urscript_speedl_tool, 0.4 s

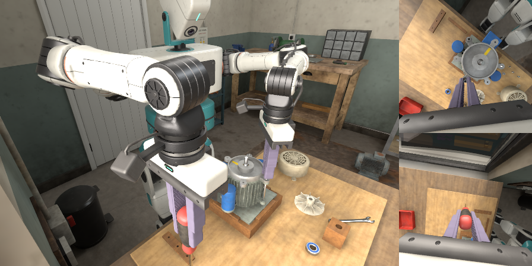R -28 337 254, 0 100 0, -70 0 71, 28. L 183 406 491, 1 100 0, -1 0 100, 9. Base. Camera 597, -1 49 87, 100 2 0

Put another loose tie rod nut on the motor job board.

speedl(in_tool([0.000, 0.000, 0.000, 0.00, 0.00, 0.00]), a=5) # right
rq_move(254) # right
speedl(in_tool([-0.017, 0.035, -0.052, 0.00, 0.00, 0.00]), a=5) # left
rq_move(255) # left
set_base([0.000, 0.000, 0.000])
